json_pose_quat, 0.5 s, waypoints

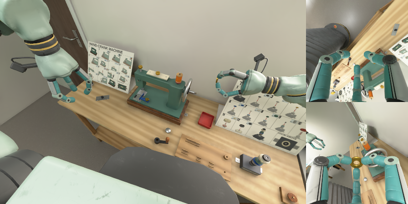R 547 -128 368, 22 95 -23, 36 -30 -88, 26, tips 0 -22 133, 18 9 132, -18 9 132. L 305 348 398, -1 0 -100, 50 86 0, 40, tips 0 28 146, 24 -14 147, -24 -14 146. Base. Head 16 51. Camera 99 21 697, 61 17 -77, 27 -96 0
{"right": {"position": [0.547, -0.128, 0.368], "rotation": [0.587, -0.779, -0.080, -0.204], "gripper": 0.026, "thumb": [0.000, -0.022, 0.133], "index": [0.018, 0.009, 0.132], "middle": [-0.018, 0.009, 0.132]}, "left": {"position": [0.305, 0.348, 0.398], "rotation": [0.002, -0.261, -0.965, 0.002], "gripper": 0.040, "thumb": [0.000, 0.028, 0.146], "index": [0.024, -0.014, 0.147], "middle": [-0.024, -0.014, 0.146]}, "base": [0.000, 0.000, 0.000], "head": [0.276, 0.883]}

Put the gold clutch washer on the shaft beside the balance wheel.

{"right": {"position": [0.586, -0.129, 0.233], "rotation": [0.697, -0.705, 0.129, -0.005], "gripper": 0.012, "thumb": [0.000, -0.017, 0.130], "index": [0.011, 0.007, 0.128], "middle": [-0.012, 0.004, 0.128]}, "left": {"position": [0.304, 0.348, 0.398], "gripper": 0.039, "thumb": [0.000, 0.027, 0.146], "middle": [-0.023, -0.014, 0.146]}}
